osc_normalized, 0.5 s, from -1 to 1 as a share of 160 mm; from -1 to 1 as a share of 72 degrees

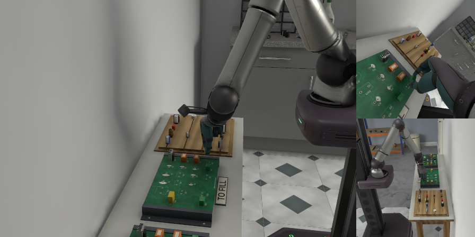R 429 109 59, 1 -4 -100, 30 -95 4, 7, tips 15 31 124, 15 61 125, 7 45 62, -10 43 56, -22 41 51. Base. Camera 347 1111 586, 15 -91 -39, -99 -17 -1

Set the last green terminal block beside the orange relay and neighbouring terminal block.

[-0.036, 0.047, -0.066, 0.000, 0.004, -0.148, 1.00, 0.000, 0.000, 0.000, 0.000, 0.000, 0.000, 0.000, 0.000, 0.000, 0.000, 0.000, 0.000, 0.000, 0.000, 0.000, 0.000, 0.000, 0.000]
